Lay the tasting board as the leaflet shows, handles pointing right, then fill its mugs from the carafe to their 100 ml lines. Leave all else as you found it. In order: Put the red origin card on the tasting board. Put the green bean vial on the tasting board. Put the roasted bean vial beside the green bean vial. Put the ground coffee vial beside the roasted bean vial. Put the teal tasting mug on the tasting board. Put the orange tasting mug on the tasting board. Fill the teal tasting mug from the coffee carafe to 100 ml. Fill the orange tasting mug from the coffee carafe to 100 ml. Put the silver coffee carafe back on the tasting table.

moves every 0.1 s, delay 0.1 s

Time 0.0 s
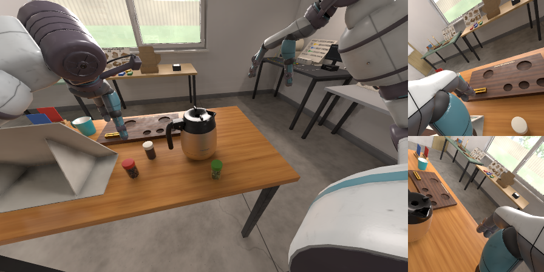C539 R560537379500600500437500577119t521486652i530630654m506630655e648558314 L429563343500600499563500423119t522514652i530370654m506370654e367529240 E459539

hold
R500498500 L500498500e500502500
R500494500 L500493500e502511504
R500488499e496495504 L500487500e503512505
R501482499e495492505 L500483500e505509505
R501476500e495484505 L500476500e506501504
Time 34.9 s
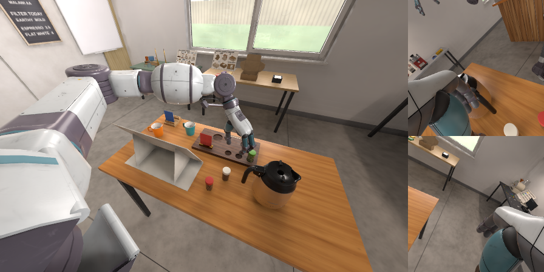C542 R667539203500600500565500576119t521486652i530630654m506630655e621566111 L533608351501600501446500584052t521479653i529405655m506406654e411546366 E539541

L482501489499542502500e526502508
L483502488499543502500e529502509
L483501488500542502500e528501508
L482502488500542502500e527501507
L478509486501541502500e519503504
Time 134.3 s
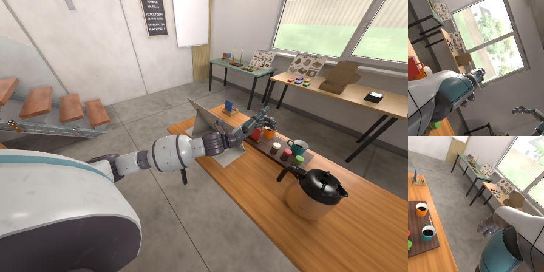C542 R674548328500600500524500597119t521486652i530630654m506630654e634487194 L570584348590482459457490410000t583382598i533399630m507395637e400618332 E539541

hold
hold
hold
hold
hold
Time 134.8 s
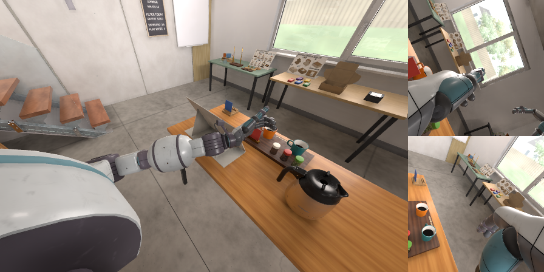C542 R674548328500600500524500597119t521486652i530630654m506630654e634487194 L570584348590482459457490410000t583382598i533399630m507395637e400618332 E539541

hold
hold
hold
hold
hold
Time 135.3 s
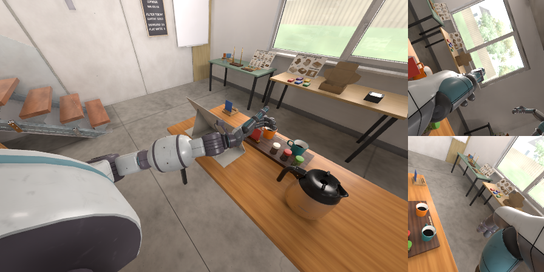C542 R674548328500600500524500597119t521486652i530630654m506630654e634487194 L570584348590482459457490410000t583382598i533399630m507395637e400618332 E539541

done
